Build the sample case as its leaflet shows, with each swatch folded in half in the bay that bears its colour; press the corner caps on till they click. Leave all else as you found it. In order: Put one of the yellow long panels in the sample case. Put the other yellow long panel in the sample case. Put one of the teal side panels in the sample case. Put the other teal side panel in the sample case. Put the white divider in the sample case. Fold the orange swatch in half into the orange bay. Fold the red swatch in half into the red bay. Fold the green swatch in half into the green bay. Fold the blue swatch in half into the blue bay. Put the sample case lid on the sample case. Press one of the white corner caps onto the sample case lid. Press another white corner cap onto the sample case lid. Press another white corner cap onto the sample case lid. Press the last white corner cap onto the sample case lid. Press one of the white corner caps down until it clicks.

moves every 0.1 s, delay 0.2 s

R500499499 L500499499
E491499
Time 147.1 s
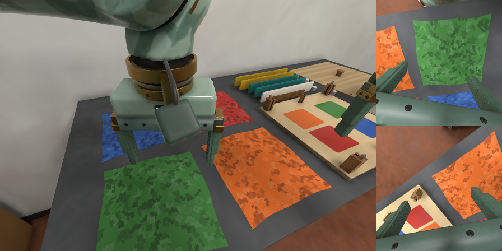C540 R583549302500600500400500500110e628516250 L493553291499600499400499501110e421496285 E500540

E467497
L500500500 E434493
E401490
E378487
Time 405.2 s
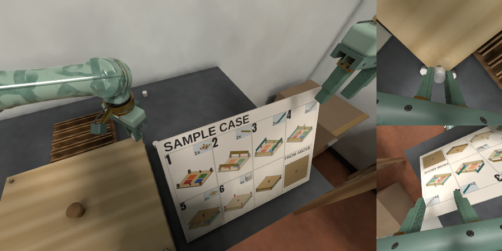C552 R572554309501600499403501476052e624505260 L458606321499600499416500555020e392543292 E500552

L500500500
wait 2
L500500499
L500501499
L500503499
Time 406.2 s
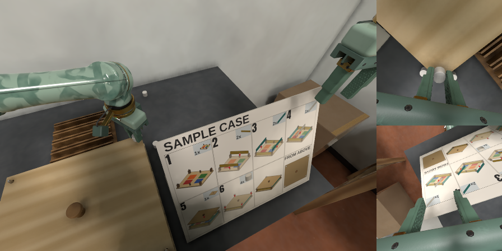C552 R572554309501600499403501476052e624505260 L458608321499600499416500555020e393544292 E500552

L500505500
L500503500
L500502500
hold
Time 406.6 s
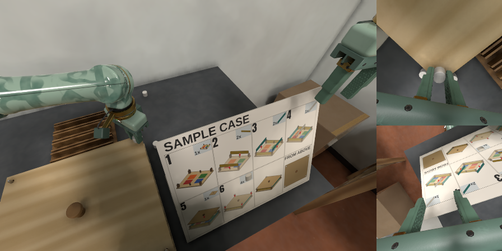C552 R572554309501600499403501476052e624505260 L458610321499600499416500555020e393545292 E500552

hold
L500504501
L500505501
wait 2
L500507500
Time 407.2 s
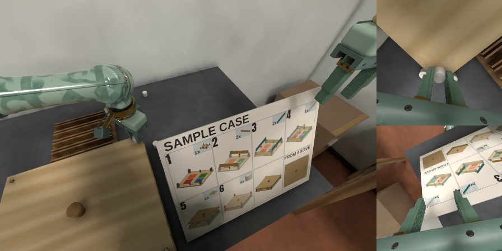C552 R572554310501600499403501476052e624505261 L458610321499600499416500555020e393545292 E500552

L500508500
hold
L501507501500499500500
hold
hold
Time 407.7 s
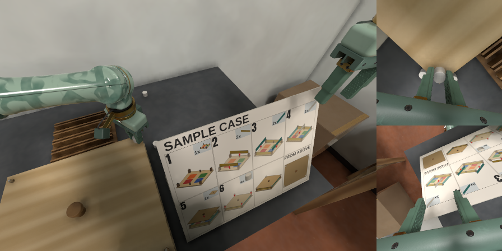C552 R572554310501600499403501476052e624505261 L458610321499600499416500555020e393546292 E500552

L501509501
L500510501
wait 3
L501511501
L501513501
hold
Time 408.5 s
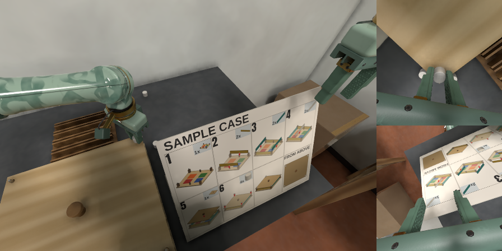C552 R572554310501600499403501476052e624505261 L458610322499600499416500554020e393546293 E500552

hold
hold
hold
L500513500
L500514500
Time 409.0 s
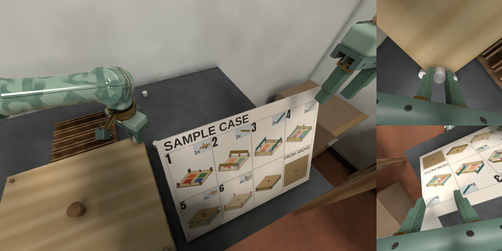C552 R572554310501600499403501476052e624505261 L458611322499600499416500554020e393546293 E500552

hold
hold
hold
L500510500
L500507500
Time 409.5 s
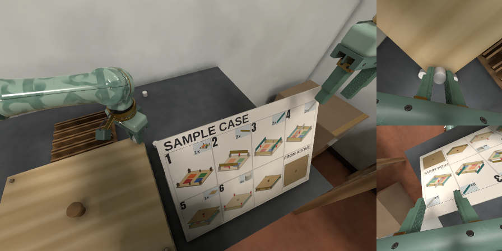C552 R572554310501600500403501476052e624505261 L458611322499600500416500554020e393546293 E500552

L500504500
L500501500
L500499500
L500496500
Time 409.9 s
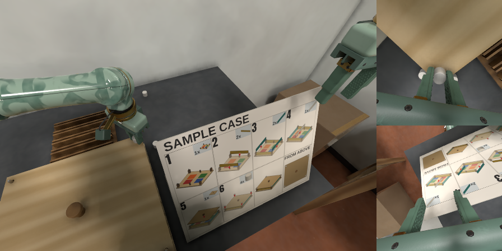C552 R572554309501600499403501476052e624505260 L458611321500600499416500554020e393546292 E500552

hold
hold
hold
L501497500
L501499500500500500522
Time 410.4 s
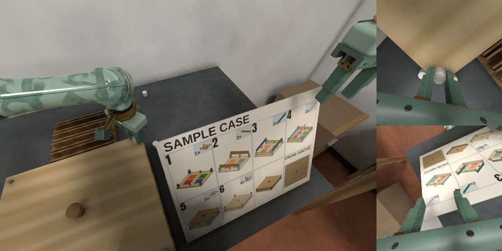C552 R572554309501600499403501476052e624505260 L458611321499600499416500554020e393546292 E500552

hold
L500500499
hold
hold
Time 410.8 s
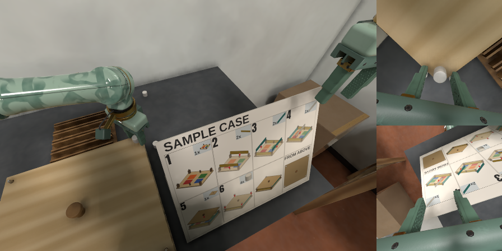C552 R572554309501600499403501476052e624505260 L458611321500600499416500554042e393546292 E500552

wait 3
L500494499
L500487499
L500479499
L500474499
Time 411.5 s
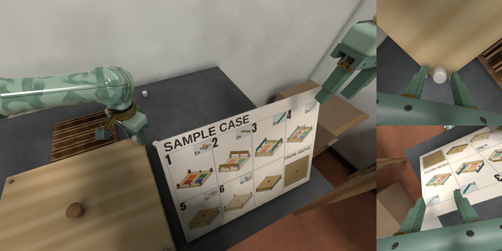C552 R572554309501600499403501476052e624505260 L458610321500600499416500554042e393545292 E500552

L500473500
L500475500
L500480499
L500486499
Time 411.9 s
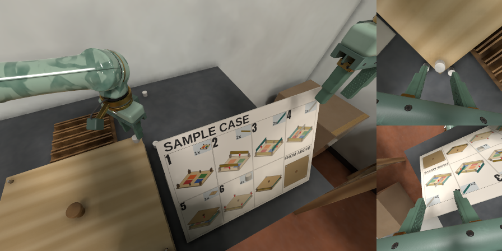C552 R572554309501600499403501476052e624505260 L458600321499600499416500554042e392539292 E500552

L500493499
L500497500
hold
hold
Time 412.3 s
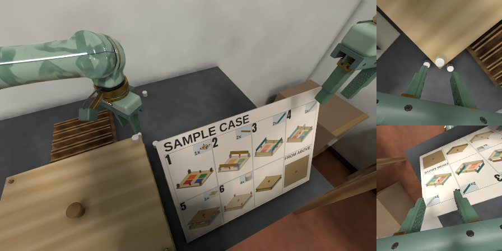C552 R572554309501600499403501476052e624505260 L458594321499600499416500554042e392535292 E500552

hold
B503495494
B509487484
B514479473
B518473465
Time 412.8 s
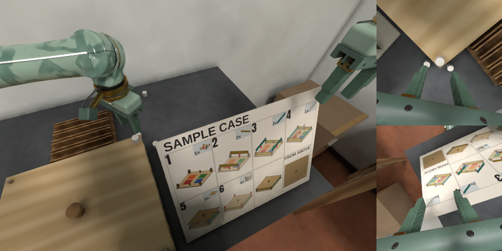C552 R572554310501600499403501476052e625505261 L458594321500600499416500554042e393535292 E500552

B519470462
B519470463
B517474467
B513480475
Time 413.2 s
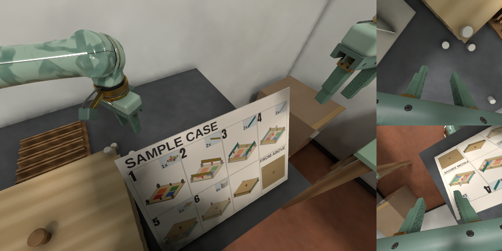C552 R572554309501600499403501476052e624505260 L458594321499600499416500554042e392535292 E500552

B507489486
hold
hold
hold
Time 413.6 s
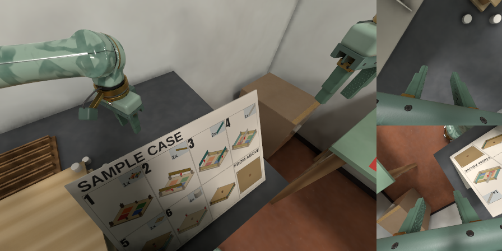C552 R572555309500600499403500476052e623505260 L458594321499600499416500554042e391535292 E500552

hold
hold
hold
hold
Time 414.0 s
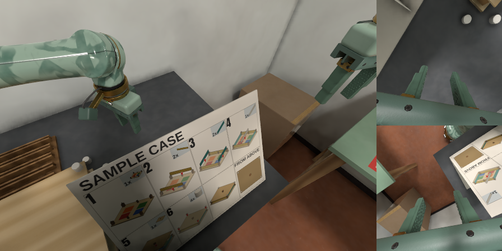C552 R572554309501600499403501476052e624505260 L458594321499600499416500554042e392535292 E500552

hold
hold
L493501505500497500500
L485503511500495500500
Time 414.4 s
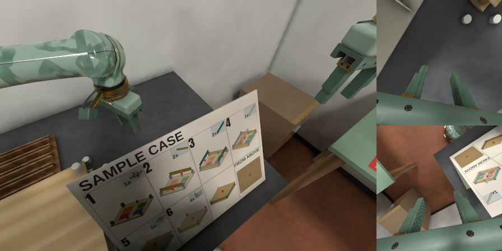C552 R572554309501600499403501476052e624505260 L458594321499600499416500554042e392535292 E500552

L477506518500492500500
L471508523500489500500
L467508526500487500500
L465508527501487500500
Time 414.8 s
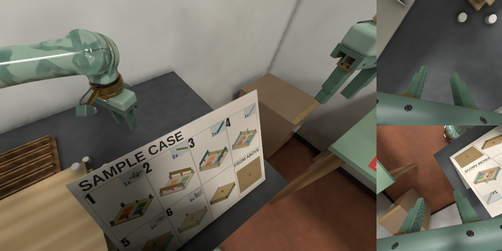C552 R572554309501600499403501476052e624505260 L453595326499600499412500548042e390536290 E500552

L464509528501487500500
L465509528501486501500
L465509528500486501500
L465508528500487500500
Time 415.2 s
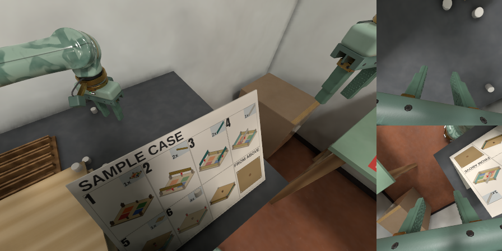C552 R572554309501600499403501476052e624505260 L438599338500600499405500530042e386539287 E500552

L465509528501487500500
L465509528501487501500
L466509528501487501500
L466508528501486500500
